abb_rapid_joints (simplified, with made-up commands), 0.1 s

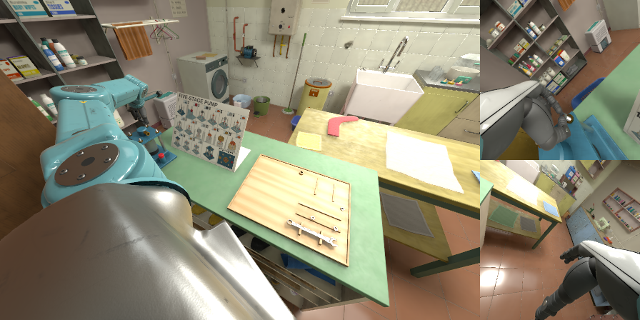R joints 94 102 -82 129 -110 69 -135, 371 -450 1142, 0 0 -100, 97 -24 0, 96, tips 15 -12 123, 21 106 124, 4 106 125. L joints 99 100 -111 45 66 -59 67, 126 886 1039, 0 -1 -100, 34 -94 1, 3, tips 17 -33 107, 18 -57 108, 6 -45 63. Torso joints 400. Base. Head 53 45. Camera 89 65 1459, 43 57 -70, 80 -60 0
T_ROB_R: MoveAbsJ [93.7,101.9,-81.7,129.2,-110.1,69.4,-135.0], v10, fine, tool0;
T_ROB_R: g_MoveTo 96.0;
T_ROB_R: Set_thumb [15.0,-12.0,123.1];
T_ROB_R: Set_index [21.2,105.6,124.3];
T_ROB_R: Set_middle [4.0,106.3,125.3];
T_ROB_L: MoveAbsJ [99.3,100.3,-111.3,45.4,66.3,-59.5,66.8], v10, fine, tool0;
T_ROB_L: g_MoveTo 2.6;
T_ROB_L: Set_thumb [17.0,-33.5,106.9];
T_ROB_L: Set_index [18.5,-56.8,107.9];
T_ROB_L: Set_middle [6.4,-45.3,62.9];
Set_torso [399.7];
Set_base [0.0,0.0,0.0];
Set_head [52.8,44.6];

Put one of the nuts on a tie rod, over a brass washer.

T_ROB_L: MoveAbsJ [99.2,100.1,-112.2,45.4,66.9,-58.8,67.2], v40, fine, tool0;
T_ROB_L: g_MoveTo 0.5;
T_ROB_L: Set_thumb [18.0,-39.5,102.9];
T_ROB_L: Set_index [19.5,-50.9,104.7];
T_ROB_L: Set_middle [6.4,-45.4,62.9];
Set_base [-0.1,0.1,0.0];
